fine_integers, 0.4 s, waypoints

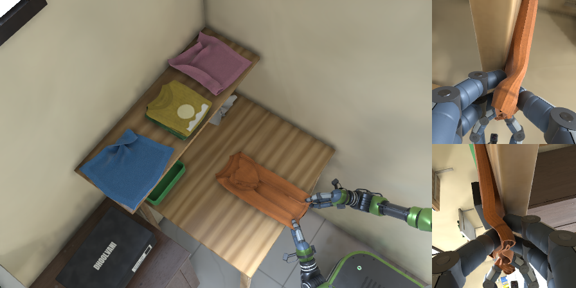R 498 -85 807, 77 62 -14, -18 0 -98, 0, tips 0 -5 146, 12 7 147, -12 7 147. L 497 29 807, 75 -65 -13, 17 0 98, 0, tips 0 7 146, 12 -6 147, -12 -6 147. Base. Camera 413 552 2493, 29 -34 -90, -81 -58 -4
49825,-8517,80670,-15317,8406,-5804,0,0,-507,14578,1152,708,14718,-1151,728,14696,49713,2928,80654,15352,8064,5487,0,0,709,14617,1151,-619,14708,-1152,-626,14721,0,0,0

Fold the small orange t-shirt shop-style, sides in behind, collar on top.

47998,-8578,81894,-15654,8648,-4963,0,0,2791,12380,1151,-1926,13272,-1151,-1816,13298,47887,3723,81879,15685,8281,4525,0,0,-2628,12300,1151,2061,13171,-1152,1978,13200,7,5,0
